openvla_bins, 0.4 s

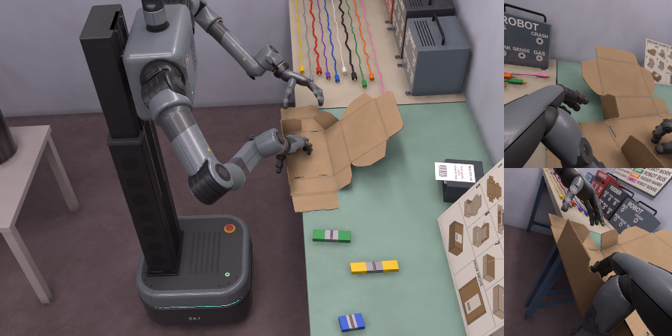R 131 -33 1994, 10 61 79, 65 -64 41, 96, tips 18 -16 121, 29 103 125, 6 109 123, -18 102 121. L 182 -229 2114, 11 99 -11, -99 12 5, 96, tips 17 16 120, 30 -110 122, 6 -111 123, -18 -110 119. Base. Camera 2181, -7 -72 -69

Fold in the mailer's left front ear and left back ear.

128 128 128 128 128 128 255 128 128 128 128 128 128 128 128 128 128 128 128 160 123 129 117 120 138 255 128 128 128 128 128 128 128 128 128 128 128 128 128 128 128
